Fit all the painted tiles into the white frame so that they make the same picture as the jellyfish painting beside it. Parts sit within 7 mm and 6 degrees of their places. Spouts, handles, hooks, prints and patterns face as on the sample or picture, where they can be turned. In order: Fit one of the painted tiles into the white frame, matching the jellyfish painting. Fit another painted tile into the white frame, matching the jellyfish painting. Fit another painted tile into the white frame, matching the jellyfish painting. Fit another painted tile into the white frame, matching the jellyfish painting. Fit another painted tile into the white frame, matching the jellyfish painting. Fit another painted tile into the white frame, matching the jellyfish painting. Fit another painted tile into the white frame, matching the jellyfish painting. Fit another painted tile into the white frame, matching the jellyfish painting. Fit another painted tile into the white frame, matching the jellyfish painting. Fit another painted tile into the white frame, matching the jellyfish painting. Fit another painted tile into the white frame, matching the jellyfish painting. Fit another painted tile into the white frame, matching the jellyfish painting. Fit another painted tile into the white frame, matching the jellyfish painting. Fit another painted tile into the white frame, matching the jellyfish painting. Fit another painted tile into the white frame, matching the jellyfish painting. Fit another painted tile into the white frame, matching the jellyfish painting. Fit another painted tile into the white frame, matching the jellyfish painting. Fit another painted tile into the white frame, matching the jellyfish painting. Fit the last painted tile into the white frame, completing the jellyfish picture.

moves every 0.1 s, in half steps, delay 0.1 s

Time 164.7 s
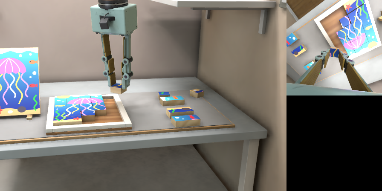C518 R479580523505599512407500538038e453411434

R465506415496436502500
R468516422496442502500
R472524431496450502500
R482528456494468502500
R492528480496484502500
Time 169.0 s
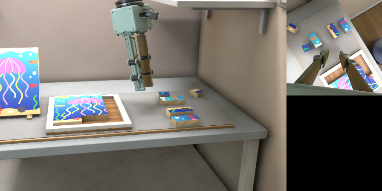C518 R504582528525596489465498406046e458429446

R579508556499434470500
R578514554501436471500
R572524550504442472500
R563532543507448475500
R539536527507466484500
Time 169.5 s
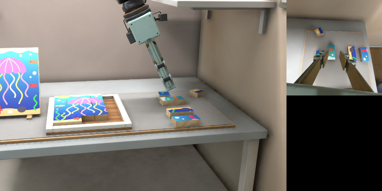C518 R522586540544590504512498401046e459433449

R517532510505482491500
R504522505
R501512502
R500504500
hold
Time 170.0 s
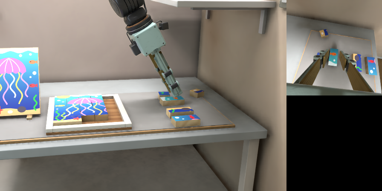C518 R526591542548587512524500403046e461436450

hold
hold
R500502500
R500508500
R498512501
R498512501
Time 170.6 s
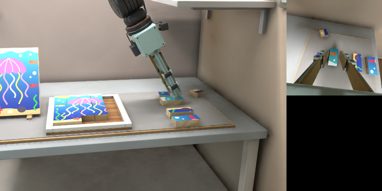C518 R526592542548587512524500403046e461437451

R500510500
R502512499
R500512500
hold
hold
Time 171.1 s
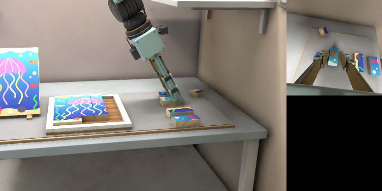C518 R526595542548587512524500403046e461439452

hold
R502500499500500500486
R502502499
R500502500
hold
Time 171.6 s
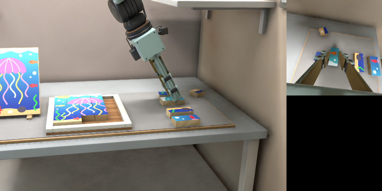C518 R526595542548587512524500403038e461439452

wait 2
R500494500500500500490
R500486500
R500466500
R496454500500504500500
R476448499500520500500
R452452498500538500500
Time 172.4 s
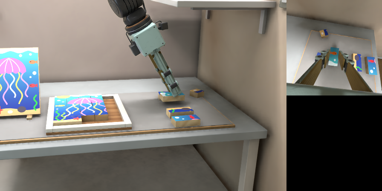C518 R526590542548587512524500403038e460435450

R431464494497554499500
R419474492497564499500
R417486493497568499500
R417490493496568500500
R419492492496568500500
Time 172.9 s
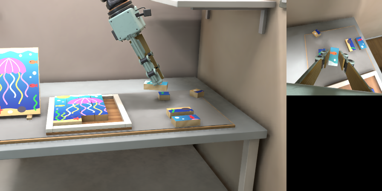C518 R509580541548587490478501402038e449438455

R419494492497568499500
R420498489498568501500
R420502489498568501500
R422506489497570503500
R422510489497570503500
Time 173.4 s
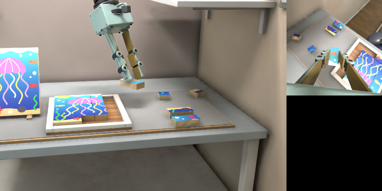C518 R489579539535587465427502432038e443454463

R426518489497566503500
R435526490499558503500
R458530491499538503500
R479528496499520503500
R493522499
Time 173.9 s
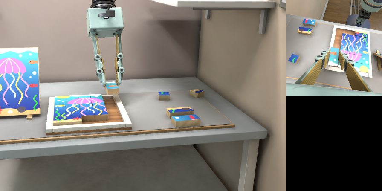C518 R472583536513587452403501475038e444466468

R499516498
hold
hold
hold
hold
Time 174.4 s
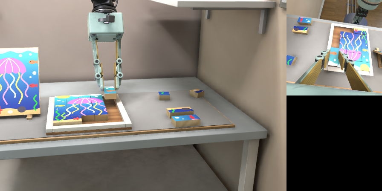C518 R471586536510587451402500479038e445469469

hold
R499504503
R499508503
R498512501
R500512500
